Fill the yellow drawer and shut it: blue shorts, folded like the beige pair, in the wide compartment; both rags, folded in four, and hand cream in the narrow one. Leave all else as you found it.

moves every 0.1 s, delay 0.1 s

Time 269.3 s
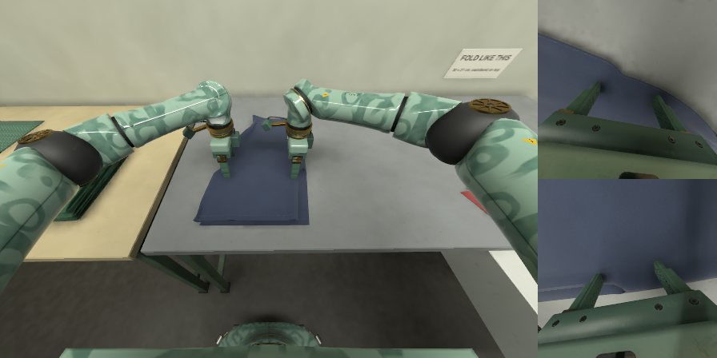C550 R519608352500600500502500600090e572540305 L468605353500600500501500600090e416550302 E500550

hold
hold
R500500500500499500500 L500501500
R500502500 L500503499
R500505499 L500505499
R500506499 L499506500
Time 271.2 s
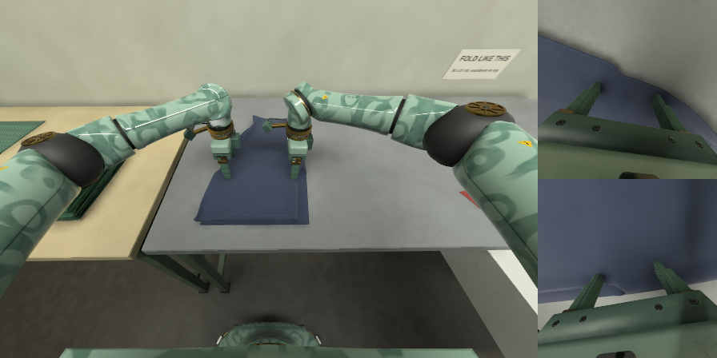C550 R519608353500600500502500600090e572541306 L468606354500600501502499600090e416551303 E500550

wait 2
R500508499499500500490 L500508499499500501490
R500508499499500500490 L500509499499500501490
R500509500500500499490 L500509499500500500490
R501509500500500499490 L499509500500500500490
R501509500499500500490 L499509500499500500490
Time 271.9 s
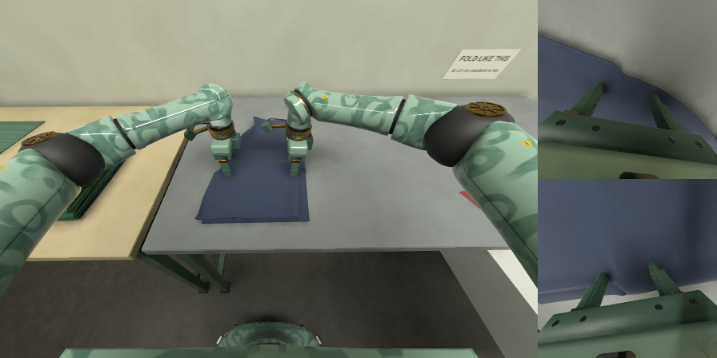C550 R519608353500600500502500600072e572541306 L468606354500600501501499600079e416551303 E500550

R501509501499500500490 L499509501499500501490
R501509501500500500490 L499509501500500501490
R501509500500500500490 L499509500500500500490
R501509500499500499490 L499510500499500500490
R500509501499500499490 L499510501499500501490
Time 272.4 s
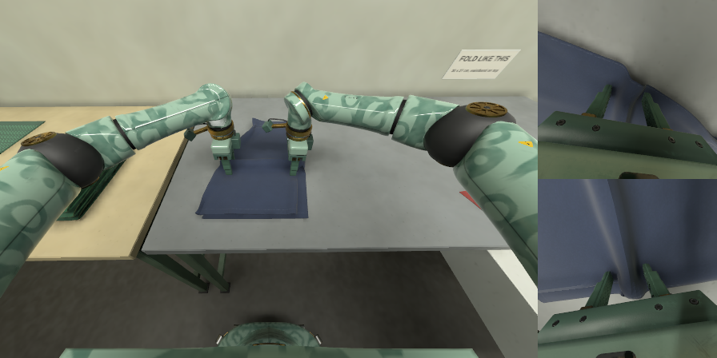C550 R519608353499600501502500600053e572541306 L468606354501600501501499600053e415551303 E500550

R500509501499500500490 L499509501500500501490
R501510500499500500490 L499509500500500501490
R501509500499500499490 L499510500499500501490
R501509500499500499490 L499510501499500500490
R501510500499500500490 L499509501500501500490
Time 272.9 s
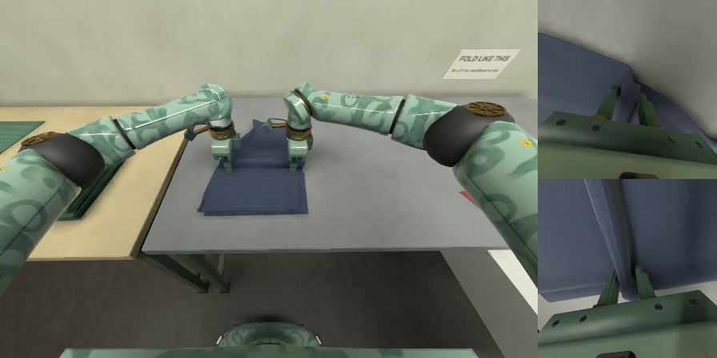C550 R519608353500600500502500600028e572541306 L468606354500600500501500600034e416551303 E500550

R501510500499500500490 L498510500500501501490
R501509499499500499490 L498510500499500501490
R501510499499500499490 L499510501499500501491
R500510499499500500493 L499509501500500501491
R500509499499500500494 L499510500500500501493
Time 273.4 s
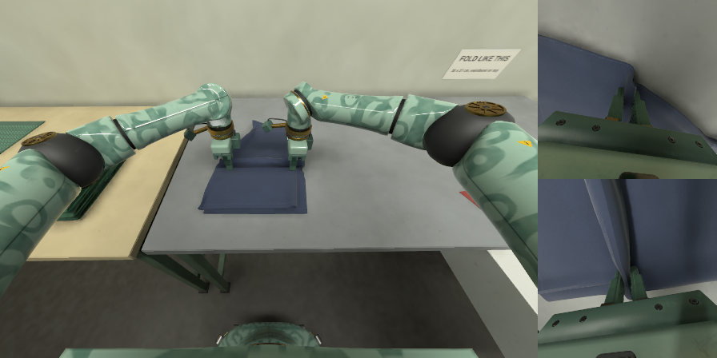C550 R519608353500600501502499600012e572541306 L468606354501600500502500600013e416551303 E500550

R501510498498500499495 L499510500499500500493
R500510498498500499495 L498509500499500500495
L499509500500500500495
L499510501500500501495
hold
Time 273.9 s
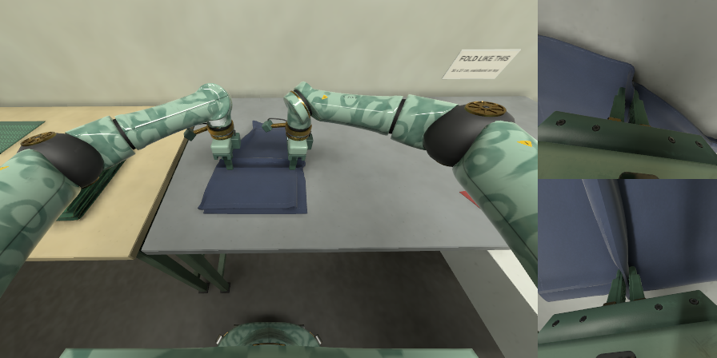C550 R519608353500600501502499600008e572541306 L468606353501600501502499600009e415551303 E500550

hold
hold
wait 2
R501502498 L498502500
R501495498 L499495500499499500500
R500488499498499500500 L499489501498499500500
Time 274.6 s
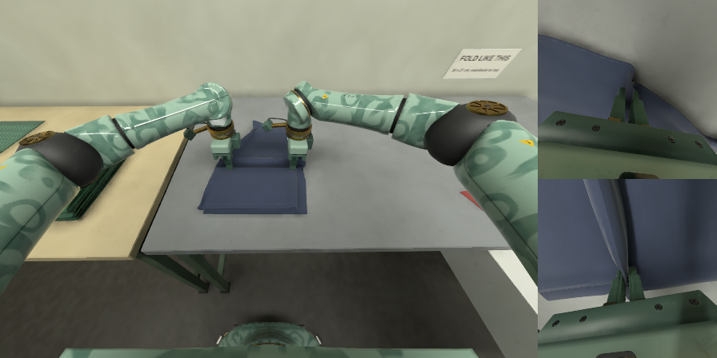C550 R519608352500600500502500600008e572540305 L468605353500600501502499600008e415550302 E500550

R500482498 L499483500
R500478498 L500478498
R501476498 L500475498
R501475497 L500475499
R500474498 L500474499
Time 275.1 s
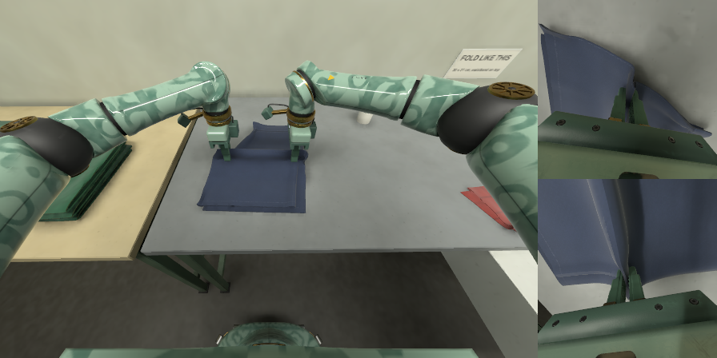C550 R519597352500600499501501600007e573534305 L468594352500600499501501600008e415545302 E500550

R500474498 L500474498
R500474498 L500474498
R500474498 L500475498
R500474498 L500474498
R500474498 L500473499
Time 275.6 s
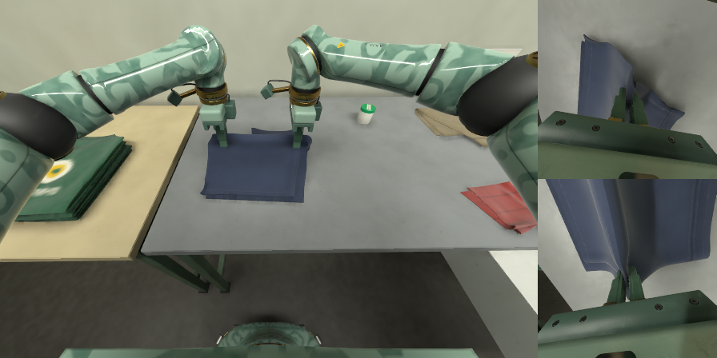C550 R519583351500600499501501600007e573526304 L468581352500600499501501600008e415536303 E500550

R500472498 L500472499
R500471499 L500471499
R500471499 L500471499
R500472499 L501471500
R501472499 L500471500
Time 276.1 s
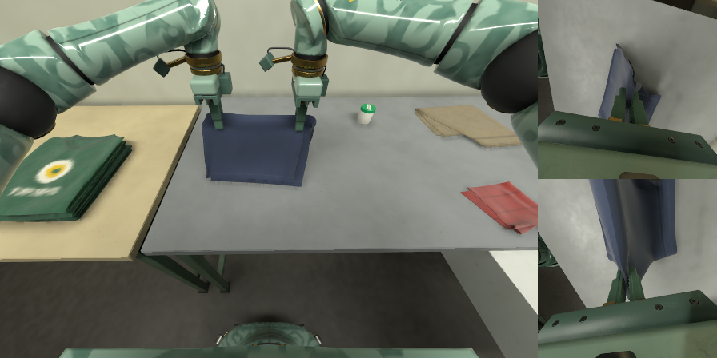C550 R519567351500600499501501600007e572517302 L468565352500600499501501600008e416526302 E500550

R500471499 L500472499
R500471499 L500472499
R500471498 L500471498
R501471497 L500470497
R500470496 L500469497
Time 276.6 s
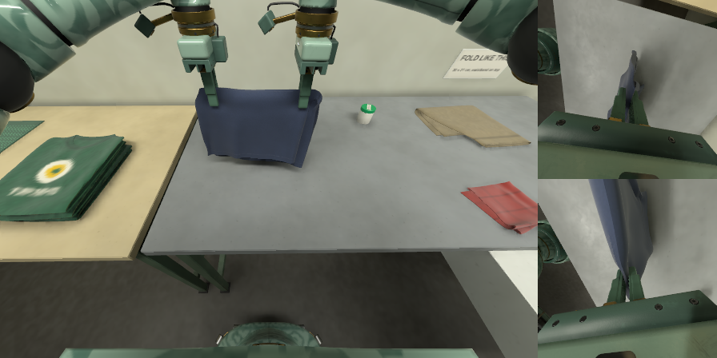C550 R519552350500600499501501600007e569508300 L468550351499600499501501600008e420516301 E500550

R500472496 L500472497
R500482497 L500483497
L500494499
L500499500500500499500
hold
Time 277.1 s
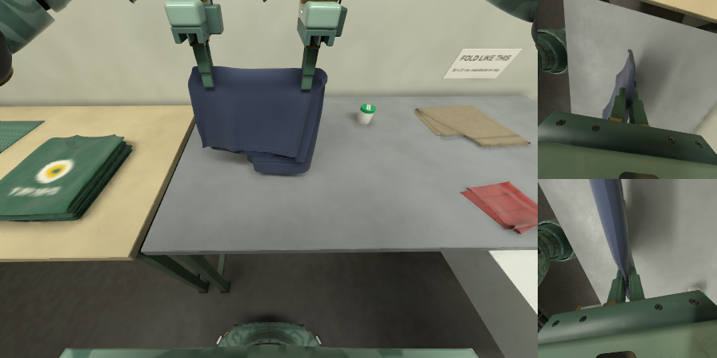C550 R519542349500600499501501600008e566502297 L468540350499600499501501600008e422509299 E500550

hold
hold
hold
hold
hold
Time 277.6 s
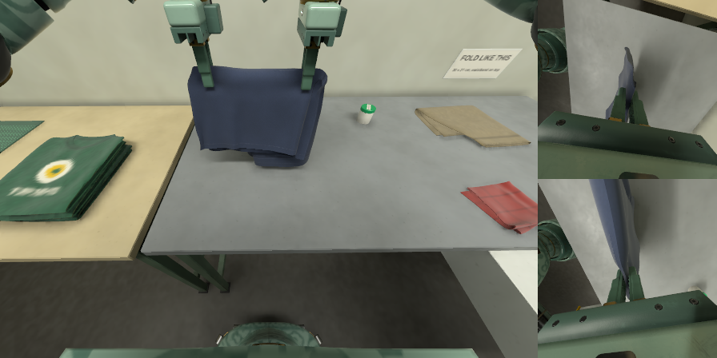C550 R519543349500600499501501600008e566502297 L468540350500600499501501600008e422509299 E500550

hold
hold
hold
hold
hold
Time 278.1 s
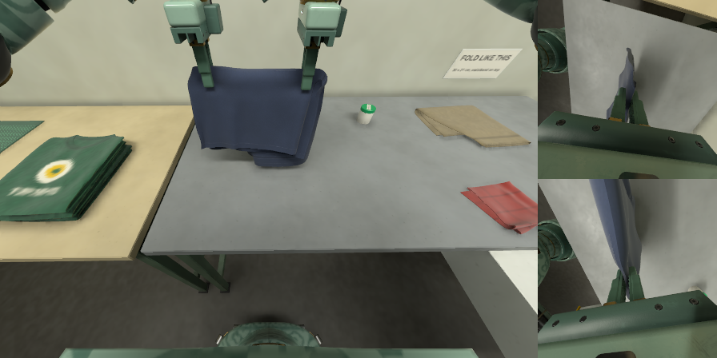C550 R519543349500600499501501600007e566502297 L468540350500600499501501600008e422509299 E500550

hold
hold
hold
hold
hold
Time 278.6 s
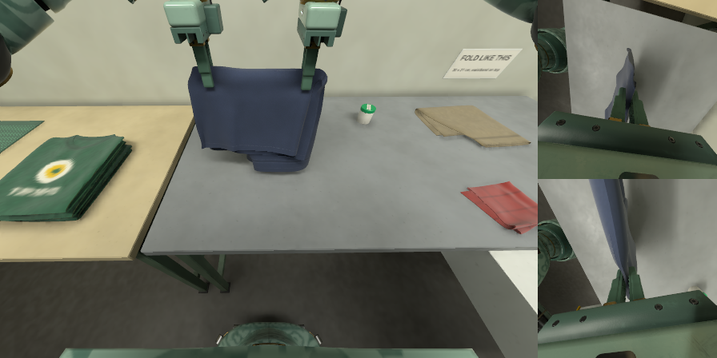C550 R519543349500600499501501600008e566502297 L468540350500600499501501600008e422509299 E500550

hold
hold
hold
hold
hold
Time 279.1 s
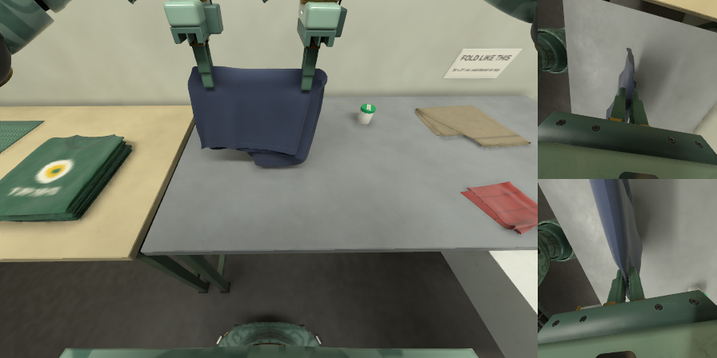C550 R519543349500600499501501600007e566502297 L468540350500600499501501600008e422509299 E500550

hold
hold
hold
hold
hold
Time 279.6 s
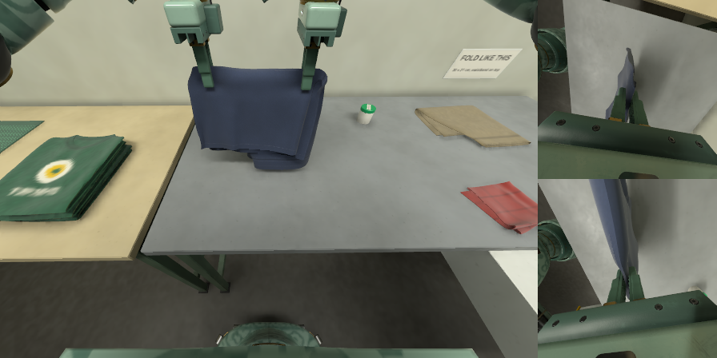C550 R519543349500600499501501600008e566502297 L468540350500600499501501600008e422509299 E500550

hold
hold
hold
hold
hold
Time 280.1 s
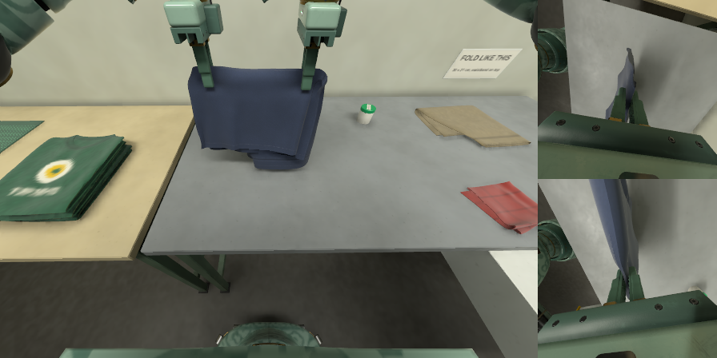C550 R519543349500600499501501600008e566502297 L468540350500600499501501600008e422509299 E500550

hold
hold
hold
hold
hold
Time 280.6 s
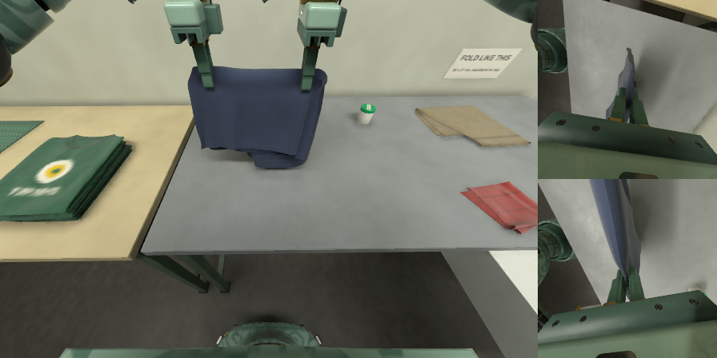C550 R519543349500600499501501600008e566502297 L468540350500600499501501600008e422509299 E500550

hold
hold
hold
hold
hold
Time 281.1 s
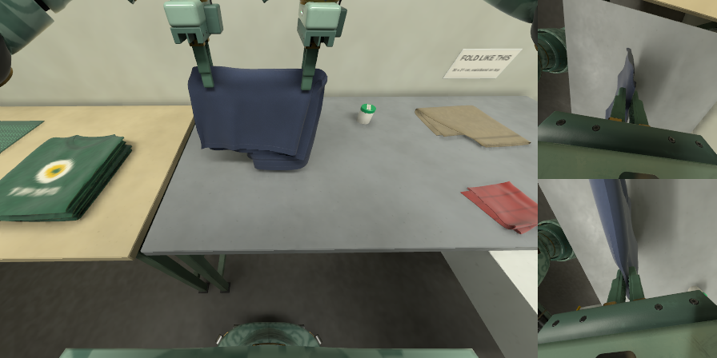C550 R519543349500600499501501600008e566502297 L468540350500600499501501600008e422509299 E500550

hold
hold
hold
hold
hold
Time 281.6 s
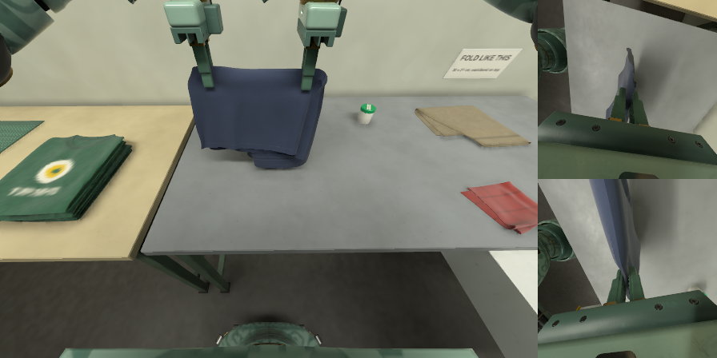C550 R519543349500600499501501600008e566502297 L468540350500600499501501600008e422509299 E500550

B497498500
B490494501
B481490502
B472486502
B465481502
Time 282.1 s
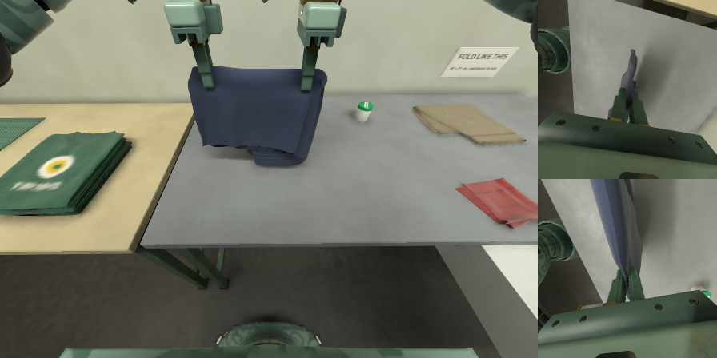C550 R519543349500600498501502600007e565502298 L468540350500600499501501600008e421509300 E500550

B458478503
B453475504
B449472504
B445471504
B442470504
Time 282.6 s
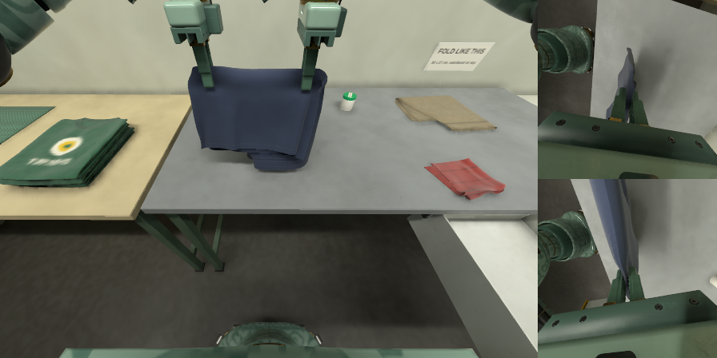C550 R519543349500600498501502600008e565502300 L468540350500600499501501600008e421509302 E500550

B442469505
B443470505
B446471504
B449473504
B454476503
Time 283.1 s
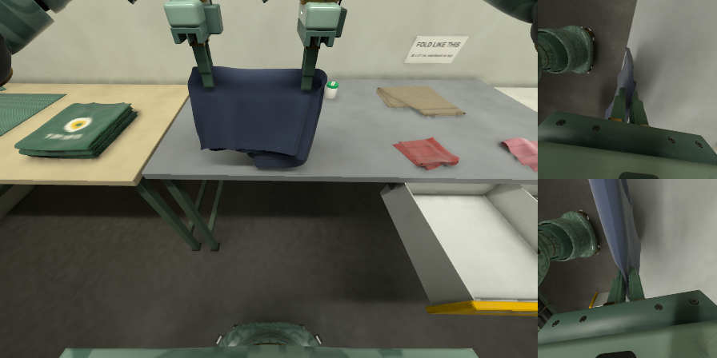C550 R519543349500600499501501600007e565502300 L468540350500600499501501600008e421509302 E500550

B460479503
B468483503
B476487502
B484491501
B492496500
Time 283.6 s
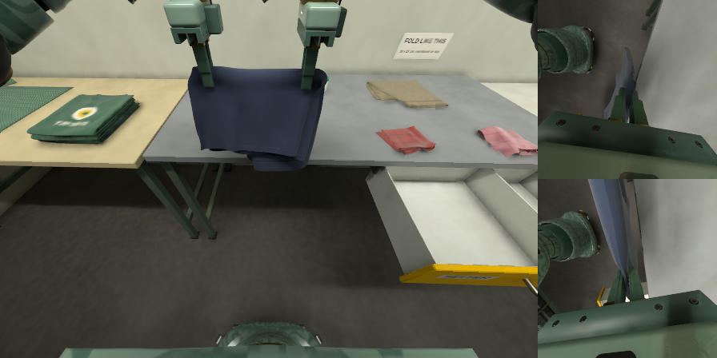C550 R519543349500600499501501600007e566502298 L468540350500600499501501600008e421509301 E500550

B498497500
B500493500
B500487500
B500481500
B500475500
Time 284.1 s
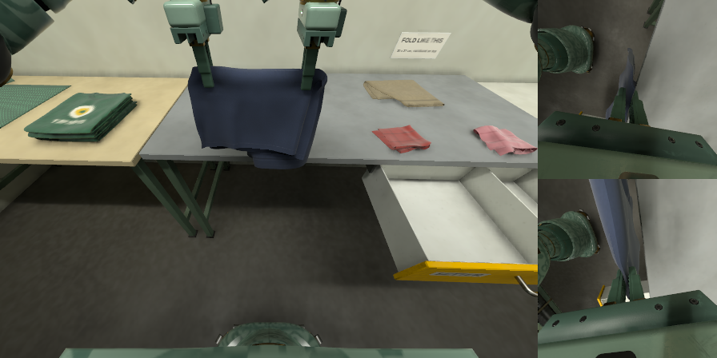C550 R519543349500600498501502600007e565502297 L468540350500600499501501600008e421509299 E500550

B500469500
B500464500
B500459500
B500454500
B499450500
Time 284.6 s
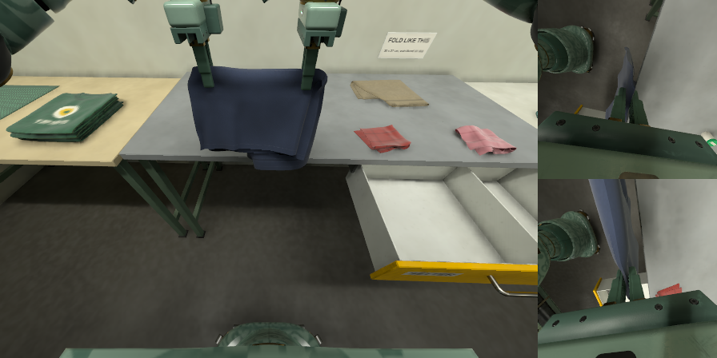C550 R519543349500600499501501600007e564502297 L468540350500600499501501600008e420509299 E500550

B499446500
B499442500
B499439500
B499438500
B500435500
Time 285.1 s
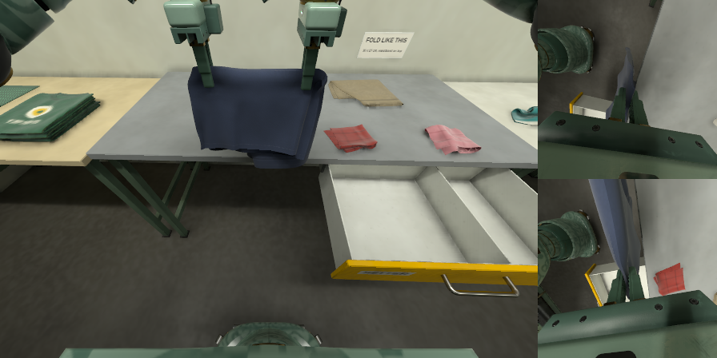C550 R519543349500600499501501600007e563502297 L468540350500600499501501600008e419509299 E500550

B500434500
B499433500
B499432499
B499432500
B499434500
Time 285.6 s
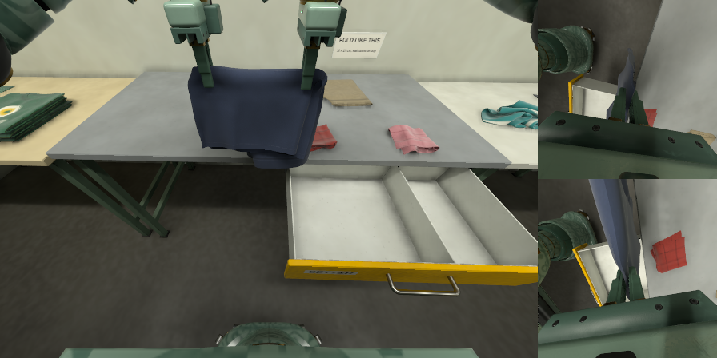C550 R519543349500600499501501600007e562502297 L468540350500600499501501600008e418509300 E500550

B499435500
B499437500
B499439500
B500442500
B500446500
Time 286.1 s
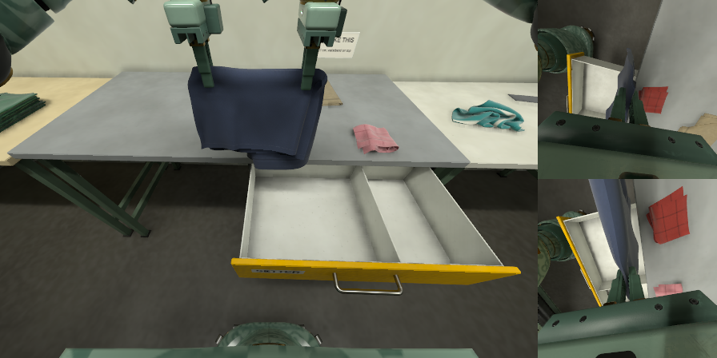C550 R519543349500600499501501600007e563502297 L468540350500600499501501600008e419509299 E500550

B499449500
B499454500
B499459500
B500464500
B500469500
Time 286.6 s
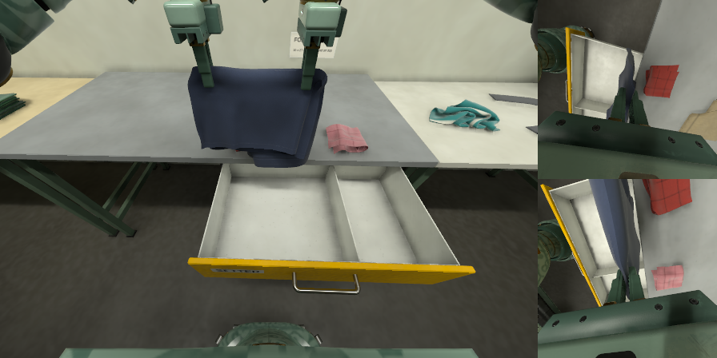C550 R519543349500600499501501600007e564502297 L468540350500600499501501600008e420509299 E500550

B500475500
B500480500
B499486500
B499493500
hold
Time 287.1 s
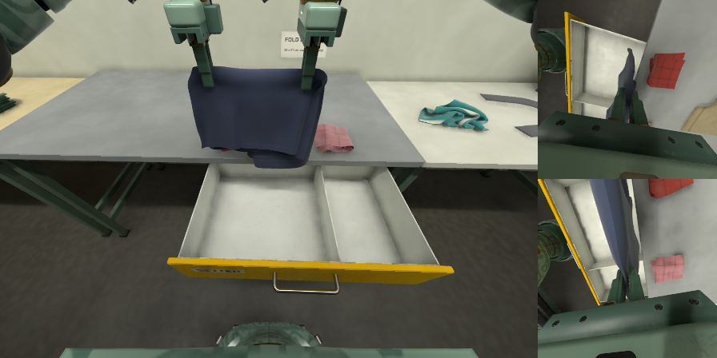C550 R519543349500600499501501600007e565502297 L468540350500600499501501600008e421509299 E500550

hold
hold
hold
hold
hold
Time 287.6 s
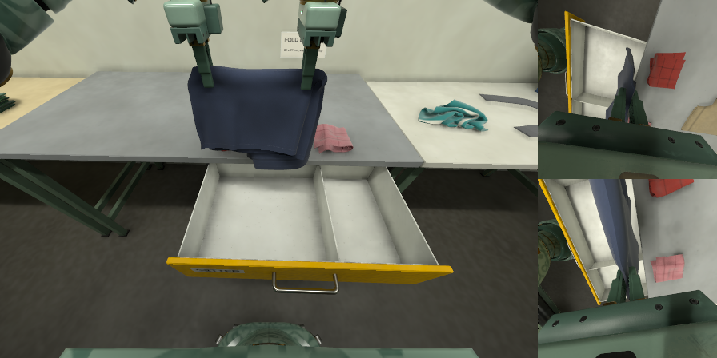C550 R519543349500600499501501600007e566502297 L468540350500600499501501600008e422509299 E500550

hold
hold
hold
R500499499
hold
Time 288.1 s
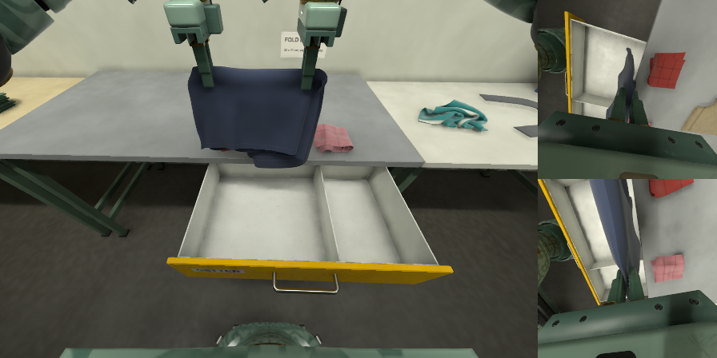C550 R519543349500600499501501600007e566502297 L468540350500600499501501600008e422509299 E500550

hold
hold
hold
hold
hold
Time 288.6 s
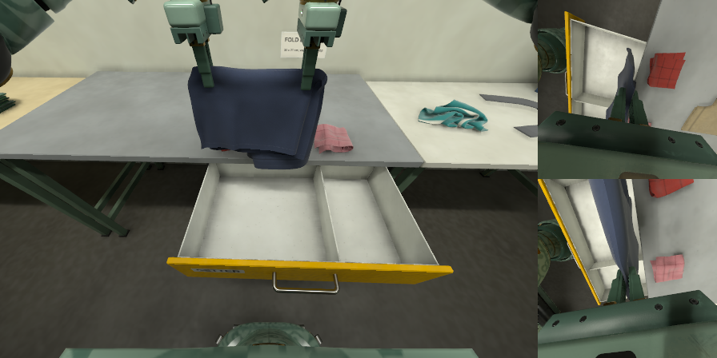C550 R519543349500600499501501600007e566502297 L468540350500600499501501600008e422509299 E500550

hold
hold
hold
R504511499504500500500 L503511499504500500500
R507522498508501500500 L507522499508500500500
R509526498509501500500 L509526499509501500500
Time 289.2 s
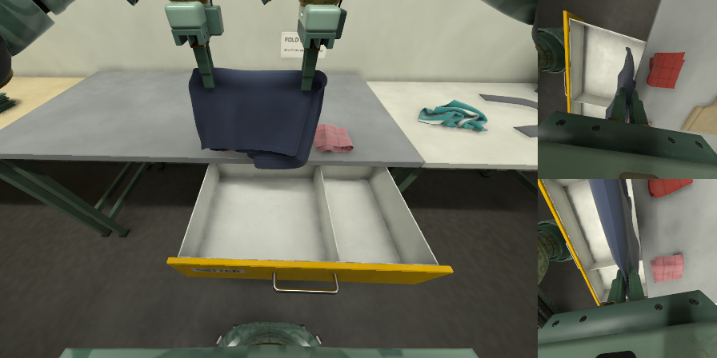C550 R520545350500600501501499600007e569503298 L468542350500600502501498600008e421511300 E500550

R509526498510500500500 L509526498509501500500
R508526497510500500500 L508526498509501500500
R508525498509501500500 L507525499509501500500
R506525501510501500500 L504526501510500500500
R502525503511500500500 L501527502511500500500
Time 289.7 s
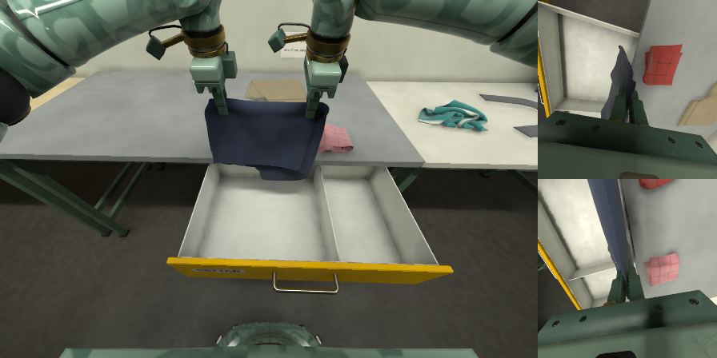C550 R524560349500598519503481598007e583511298 L473557350500598518503482598008e414521301 E500550

R500526503511500499500 L499526502511500499500
R500526503511500499500 L499525503511500499500
R501525503511500500500 L500525503511500500500
R501524503511500500500 L500524503511500500500
R500520502510500500500 L500521502510499500500
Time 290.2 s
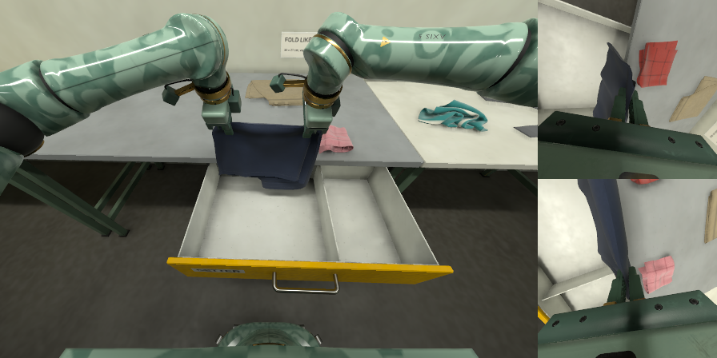C550 R524575350501592538502462592007e589519298 L473572352501593538503462593008e408533300 E500550

R500516502508500500500 L499517502508500500500
R501515502507500500500 L499515502507500500500
R501514502506500500500 L500514501506500500500
R500508501504500500500 L500508500504500500500
L499502500
